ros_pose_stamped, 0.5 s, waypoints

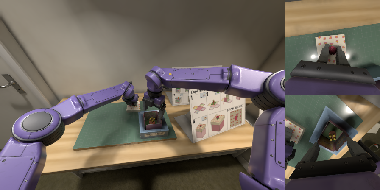R 474 -143 148, 0 0 -100, -77 -64 0, 89. L 660 -54 66, 42 -19 -89, -41 -91 0, 26. Base. Camera 135 -17 538, 78 -16 -60, -20 -98 0
right_pose: {position: {x: 0.4742, y: -0.1429, z: 0.1481}, orientation: {x: 0.904, y: -0.427, z: 0.000, w: 0.001}}
right_gripper: {position: 0.0894}
left_pose: {position: {x: 0.6596, y: -0.0542, z: 0.0655}, orientation: {x: 0.949, y: -0.205, z: 0.233, w: 0.050}}
left_gripper: {position: 0.0262}
base: {forward: 0.0000, left: 0.0000, turn_left: 0.000}

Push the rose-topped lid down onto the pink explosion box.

right_pose: {position: {x: 0.4569, y: -0.1653, z: 0.1518}, orientation: {x: 0.917, y: -0.398, z: 0.024, w: 0.004}}
right_gripper: {position: 0.0940}
left_pose: {position: {x: 0.6589, y: -0.0540, z: 0.0927}, orientation: {x: 0.949, y: -0.205, z: 0.233, w: 0.051}}
left_gripper: {position: 0.0212}
base: {forward: 0.0002, left: 0.0000, turn_left: 0.000}
